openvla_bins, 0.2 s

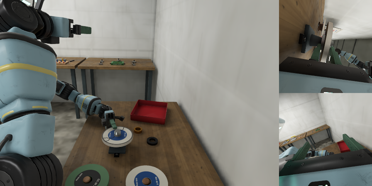R -218 -205 546, 20 -29 94, 97 18 -16, 110. L -125 190 875, 40 35 -85, 3 -93 -37, 31. Camera 572, 3 -93 -37

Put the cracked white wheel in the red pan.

128 128 128 128 128 128 255 128 128 128 128 128 128 0
